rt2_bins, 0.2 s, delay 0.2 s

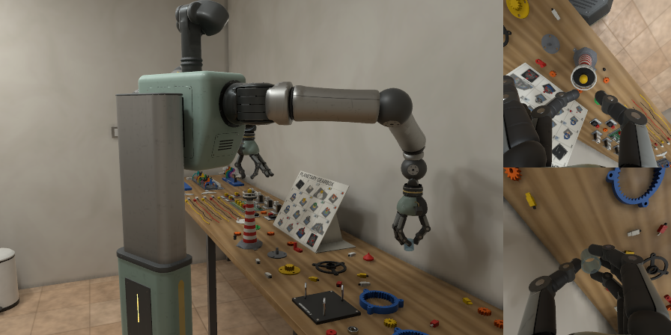R 501 -526 159, -1 -1 -100, -57 82 0, 25, tips 0 -17 144, 23 11 144, 0 26 148, -23 11 144. L 496 147 303, 0 0 -100, -18 98 0, 24, tips 0 22 145, 23 -102 129, 0 -20 146, -23 -98 133. Base. Camera -830 -944 602, 77 62 -15, 63 -78 -1

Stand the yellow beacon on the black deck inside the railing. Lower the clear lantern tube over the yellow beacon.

0 128 165 138 128 128 128 234 128 130 126 128 127 127 128 129 128 128 127 128 129 142 126 128 128 102 208 128 128 128 128 128 128 128 128 128 128 128 128 128 128 128
